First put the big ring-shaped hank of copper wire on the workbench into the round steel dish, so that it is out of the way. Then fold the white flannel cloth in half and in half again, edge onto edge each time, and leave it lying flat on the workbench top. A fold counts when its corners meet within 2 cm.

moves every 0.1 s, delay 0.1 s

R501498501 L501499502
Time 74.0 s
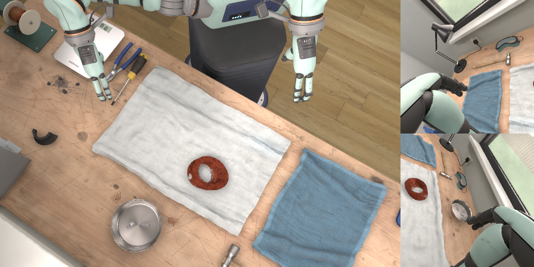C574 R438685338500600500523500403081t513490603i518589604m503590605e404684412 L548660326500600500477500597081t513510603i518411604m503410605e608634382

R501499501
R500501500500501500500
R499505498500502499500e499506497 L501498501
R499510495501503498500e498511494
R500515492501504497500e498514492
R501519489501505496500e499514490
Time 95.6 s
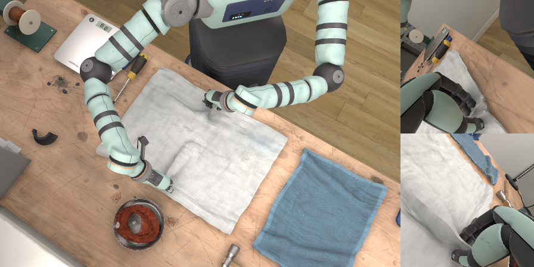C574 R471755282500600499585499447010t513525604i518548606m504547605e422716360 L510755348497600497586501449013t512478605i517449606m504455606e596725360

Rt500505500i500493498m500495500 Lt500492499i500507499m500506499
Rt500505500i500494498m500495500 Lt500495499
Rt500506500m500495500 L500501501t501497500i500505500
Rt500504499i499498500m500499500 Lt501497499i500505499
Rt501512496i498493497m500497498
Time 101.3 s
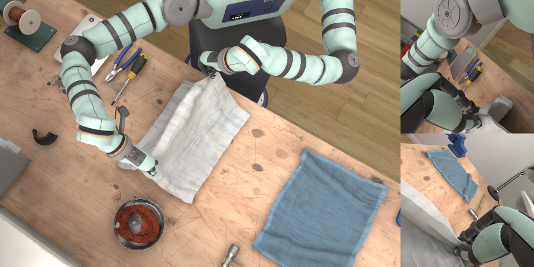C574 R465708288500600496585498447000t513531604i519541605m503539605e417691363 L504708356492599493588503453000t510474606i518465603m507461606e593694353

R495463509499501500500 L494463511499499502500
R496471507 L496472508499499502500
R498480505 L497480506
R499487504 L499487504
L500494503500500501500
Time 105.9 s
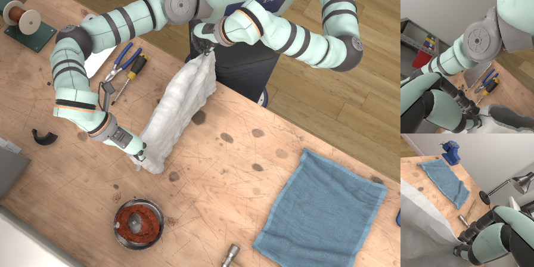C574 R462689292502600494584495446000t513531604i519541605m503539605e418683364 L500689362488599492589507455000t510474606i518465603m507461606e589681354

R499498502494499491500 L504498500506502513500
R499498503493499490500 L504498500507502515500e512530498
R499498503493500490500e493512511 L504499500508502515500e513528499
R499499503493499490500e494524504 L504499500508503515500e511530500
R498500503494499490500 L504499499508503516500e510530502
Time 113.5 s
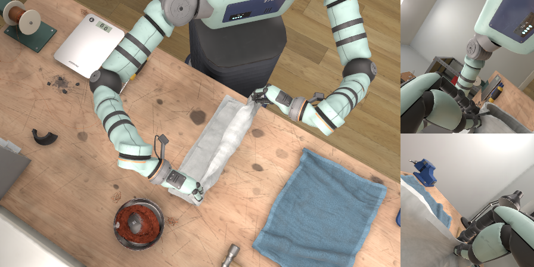C574 R496713271539588474576453455000t513531605i519541605m502538605e430714350 L537713339444580522568560457000t510474606i519464603m507460606e621725364

R474468519496501496500 L476468518501499506500
R474469518496501497500 L476469518501498506500
R475473517497501497500 L476474518501499505500
R476478517498501497500 L478478517501499504500
R478482516 L480483515500499503500
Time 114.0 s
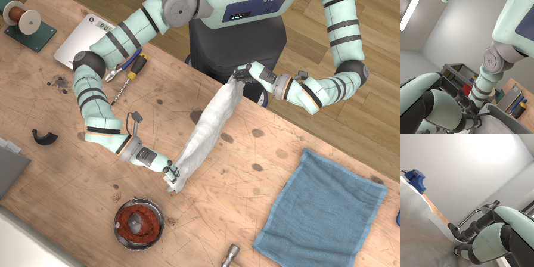C574 R481698280545583467571445457000t513531605i519541605m502538605e419709360 L523697348436574522562567459000t510474606i519464603m507460606e613723361

R480486514499500500500 L481486514
R481488514 L480488515
R480490515 L480490515
R479490515 L480491515
R480491514 L480491515
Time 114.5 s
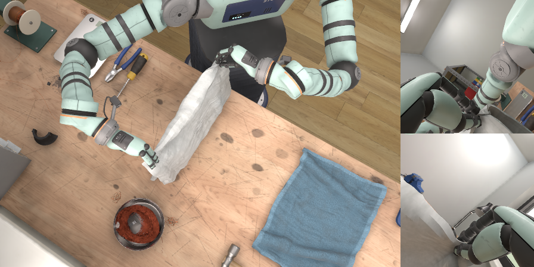C574 R469691287545582466571444457000t513531605i519541605m502538605e414706369 L511691355435573522562568460000t510474606i519464603m507460606e605719358

R485492512 L484493512
R489494509 L489494509
R495496505
L500498503
R501498502
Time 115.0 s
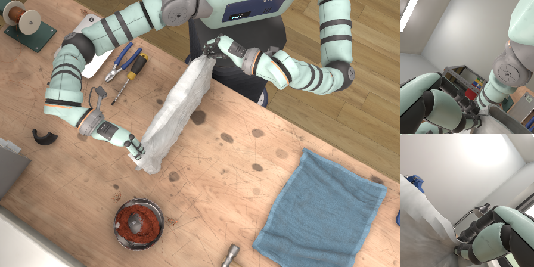C574 R462689292545583466571444457000t513531605i519541605m502538605e412706373 L504689360435572522562568460000t510474606i519464603m507460606e600717357

hold
hold
R507502498 L507502497
R514506493 L514506492
R519507490 L519508490
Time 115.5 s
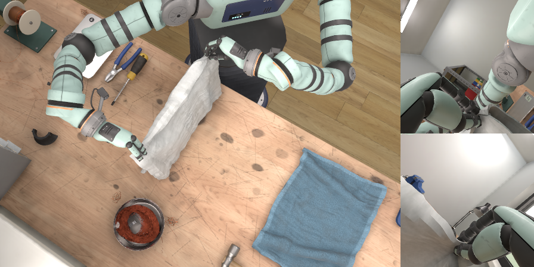C574 R464690291545583466571444457000t513531605i519541605m502538605e412706373 L506690358434572522562568460000t510474606i519464603m507460606e601718357

R520508490 L521509489
R520508490 L520509489
R519508490 L520509489
R519509490 L520509489
R520509490 L520509490
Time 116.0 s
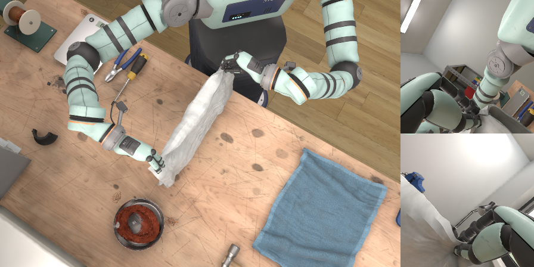C574 R475696284545583466571444457000t513531605i519541605m502538605e415707367 L517696352434572522561568460000t510474606i519464603m507460606e608722360

R520509490 L520510490
R519510490 L520510489
R519511490501500500500 L520511489500501499500
R519512490 L519513489
R519514489501499500500 L519515489501502498500
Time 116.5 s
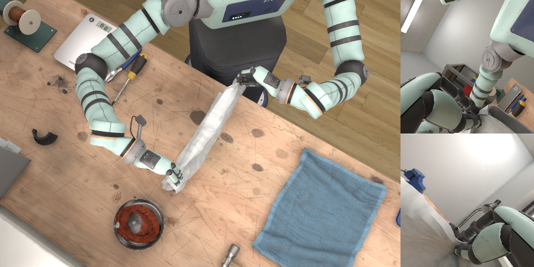C574 R486703278545583467571445457000t513531605i519541605m502538605e420711360 L528702345435573522561568459000t510474606i519464603m507460606e614726362

R520516489502498500500 L519516489502503496500
R520517489503498500500 L519517489501503496500
R519518489503498500500 L519518489501503496500
R519518490503498500500 L519518489501503496500
R519518490502498500500 L518518489501502496500
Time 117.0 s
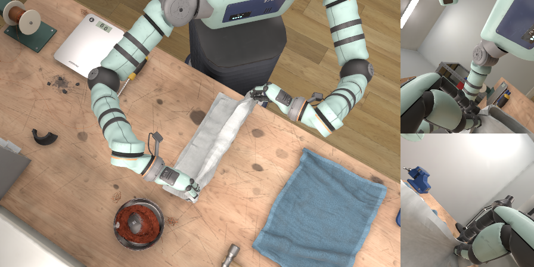C574 R496713271546585474573447457000t513531605i519541605m502538605e428716352 L538713338441576528563565458000t510474606i519464603m507460606e619726364

R518519490501499500500 L518519490
R517519491 L518519491
R516516492 L516517492e500507503
R514513493 L513514493e496508502
R508508497 L508508496e496505501
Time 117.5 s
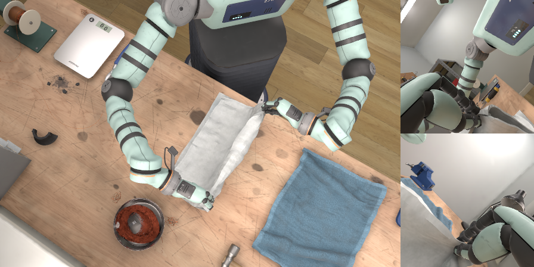C574 R506724265547585476574448457000t513531605i519541605m502538605e437722347 L548724332443577529564564458000t510474606i519464603m507460606e621728366

hold
hold
R501497502
hold
hold
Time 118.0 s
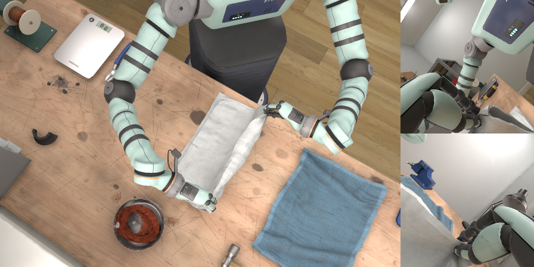C574 R507725265546585476574448457000t513531605i519541605m502538605e439723346 L549725332443577529565564458000t510474606i519464603m507460606e621730366

R496494504 L496494505
R490488508 L490488509
R484483512 L484483512
R480479515 L480480514
R477476516499500500500 L478478516500500501500
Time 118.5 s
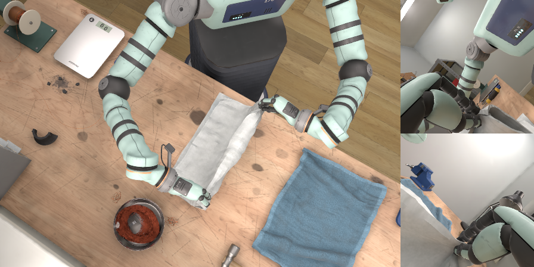C574 R502720268546585475573447457000t513531605i519541605m502538605e435721348 L543720335443577529565563458000t510474606i519464603m507460606e619729366

R477476516498501500500 L478476517499499503500
R478475516497502500500e481486514 L479475517499497504500
R478475517497502500500 L479476517499497505500
R478475517497502500500 L478476517498497505500
R478477516497502500500 L479477516498497504500
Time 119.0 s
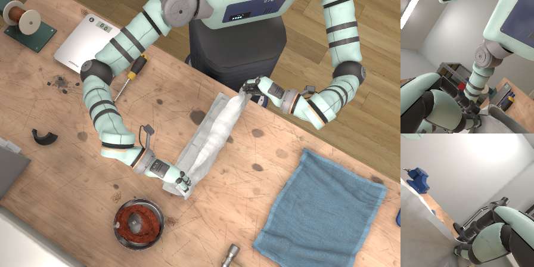C574 R488708276546584470572445457000t513531605i519541605m502538605e423714357 L530707343438574525563566459000t510474606i519464603m507460606e614729364

R480480515498502500500 L481481515499498503500
R482484513499501500500 L483484514500498502500
R483486512 L483486513500499502500
R483487513 L483488512
R483488513 L483488513
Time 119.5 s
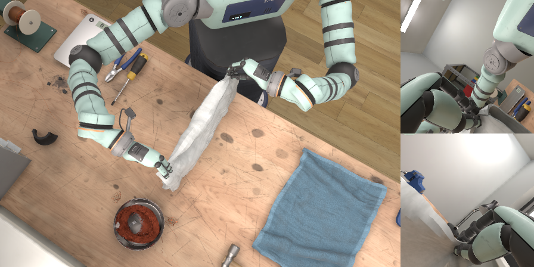C574 R477699283545583467571444457000t513531605i519541605m502538605e416709365 L519699350434572522561568460000t510474606i519464603m507460606e608727362

R483489512 L483488513
R486490511 L486491511
R491492508 L491493508
R496496505
R500498502 L500498502
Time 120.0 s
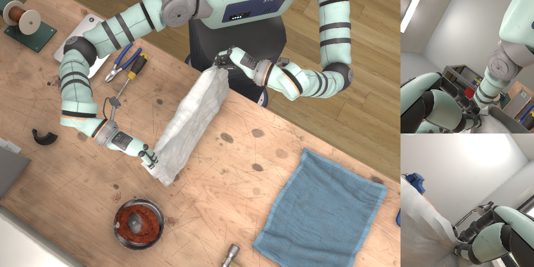C574 R469694287545583467571444457000t513531605i519541605m502538605e413706370 L511694355434572522561568460000t510474606i519464603m507460606e602725360

hold
hold
hold
R508501498 L508502497
R516505493 L516506492
